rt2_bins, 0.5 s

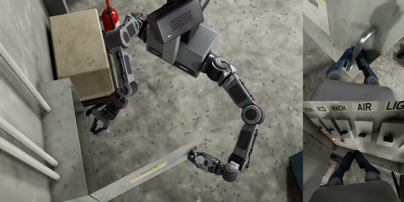R 571 -98 1334, 84 -20 -50, -23 -97 0, 0. L 432 315 1298, 8 -96 -28, -100 -8 0, 5. Base. Camera 797 305 2731, -32 -18 -93, -53 85 2

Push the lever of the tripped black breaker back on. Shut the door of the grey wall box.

0 91 117 123 147 161 107 254 103 81 128 128 128 137 229 128 128 128
